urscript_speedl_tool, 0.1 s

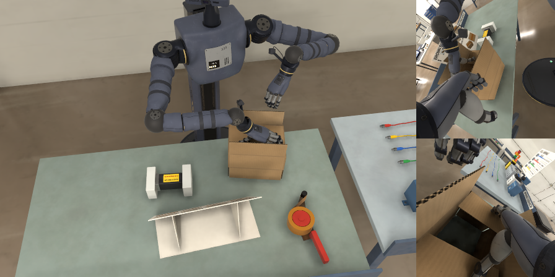R 170 1315 996, 3 100 -1, 100 -3 -6, 96, tips 15 -36 107, 22 129 107, 4 132 107, -12 130 105, -30 124 84. L 247 1223 1182, 12 99 12, 70 -17 69, 65, tips 15 -7 124, 21 -87 125, 4 -87 125, -12 -88 122, -27 -89 109. Base. Camera 2273, -3 79 62, 100 4 0

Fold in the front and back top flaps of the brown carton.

speedl(in_tool([0.000, 0.000, 0.000, 0.00, 0.00, 0.00]), a=5) # right
rq_move(0) # right
set_thumb([0.000, 0.000, 0.000]) # right
set_index([-0.007, -0.010, 0.010]) # right
set_middle([-0.008, -0.019, 0.009]) # right
set_ring([0.000, 0.000, 0.000]) # right
set_little([0.000, 0.000, 0.000]) # right
speedl(in_tool([0.000, 0.000, 0.000, 0.00, 0.00, 0.00]), a=5) # left
rq_move(83) # left
set_thumb([0.000, 0.000, 0.000]) # left
set_index([0.000, 0.000, 0.000]) # left
set_middle([0.000, 0.000, 0.000]) # left
set_ring([0.000, 0.000, 0.000]) # left
set_little([0.000, 0.000, 0.000]) # left
set_base([0.000, 0.000, 0.00])
